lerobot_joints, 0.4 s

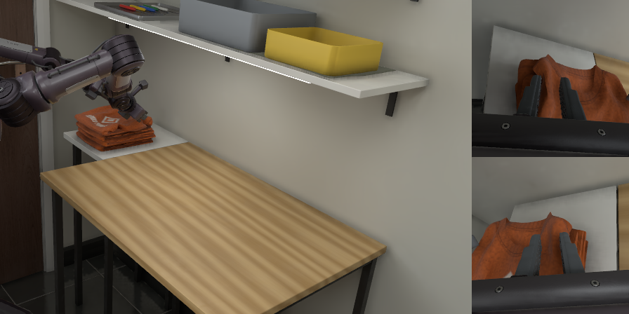R joints -50 136 33 107 -17 -26 -17, 669 -223 117, 84 10 -53, -14 -91 -40, 22. L joints 102 15 -117 64 -15 11 -43, 740 -66 117, 54 -63 -56, -49 -77 40, 22. Torso joints 596. Base. Camera -885 -1226 722, 86 34 -37, 40 -91 10
{"right_j1.pos": -50.0, "right_j2.pos": 135.9, "right_j3.pos": 33.0, "right_j4.pos": 107.5, "right_j5.pos": -17.4, "right_j6.pos": -25.7, "right_j7.pos": -17.0, "right_grip.pos": 20, "left_j1.pos": 101.7, "left_j2.pos": 14.7, "left_j3.pos": -117.5, "left_j4.pos": 64.4, "left_j5.pos": -14.6, "left_j6.pos": 10.8, "left_j7.pos": -43.4, "left_grip.pos": 20, "t1.pos": 595.6, "forward.pos": 0.0, "left.pos": 0.0, "turn_left.pos": 0.0}

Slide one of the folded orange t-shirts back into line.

{"right_j1.pos": -48.7, "right_j2.pos": 135.2, "right_j3.pos": 32.9, "right_j4.pos": 108.3, "right_j5.pos": -18.4, "right_j6.pos": -25.3, "right_j7.pos": -16.8, "right_grip.pos": 20, "left_j1.pos": 102.6, "left_j2.pos": 15.6, "left_j3.pos": -117.2, "left_j4.pos": 65.5, "left_j5.pos": -15.2, "left_j6.pos": 11.0, "left_j7.pos": -43.3, "left_grip.pos": 20, "t1.pos": 595.6, "forward.pos": 0.0, "left.pos": 0.0, "turn_left.pos": 0.0}
